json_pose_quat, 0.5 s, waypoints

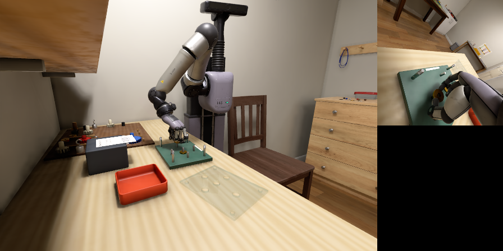R 336 -312 810, 0 0 -100, 87 49 0, 12, tips 14 22 91, 15 56 92, 5 38 54, -8 35 48. Base. Camera 945 -478 1043, -92 32 -25, 33 95 0
{"arm": {"position": [0.336, -0.312, 0.810], "rotation": [0.000, 0.506, 0.863, -0.002], "gripper": 0.012, "thumb": [0.014, 0.022, 0.091], "index": [0.015, 0.056, 0.092], "middle": [0.005, 0.038, 0.054], "ring": [-0.008, 0.035, 0.048]}, "base": [0.000, 0.000, 0.000]}

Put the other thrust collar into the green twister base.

{"arm": {"position": [0.335, -0.314, 0.792], "rotation": [0.000, 0.505, 0.863, -0.001], "gripper": 0.000, "thumb": [0.014, 0.025, 0.089], "index": [0.015, 0.052, 0.090]}}
